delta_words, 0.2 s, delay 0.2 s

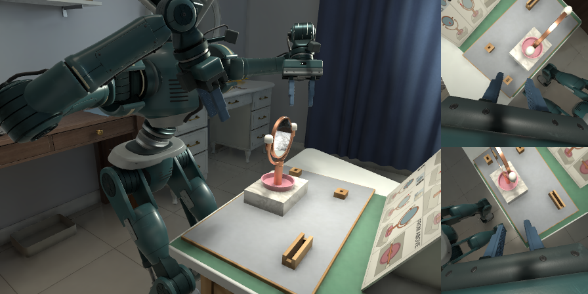R -5 151 641, 36 91 23, 54 0 -84, 36. L 238 175 890, -4 91 -42, -99 1 10, 43. Base. Camera 429, 0 34 94, 100 -1 0

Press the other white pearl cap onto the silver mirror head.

R right 0 L right 5 up 2 away 9 ccw 3 B500500500
